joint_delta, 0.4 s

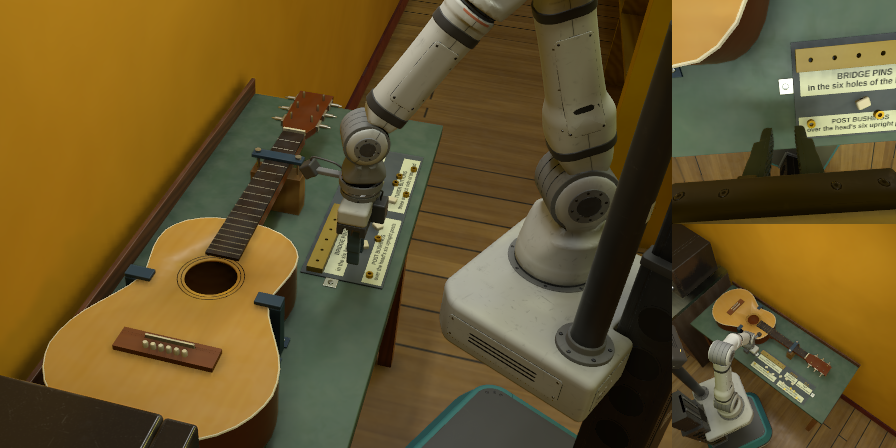R joints -47 12 135 0 33 19, 300 262 86, 0 0 -100, 47 -88 0, 23. Torso joints 429. Base. Camera -342 1083 940, 51 -61 -61, -74 -67 5

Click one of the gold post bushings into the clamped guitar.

R554560572495369451500 B500500500
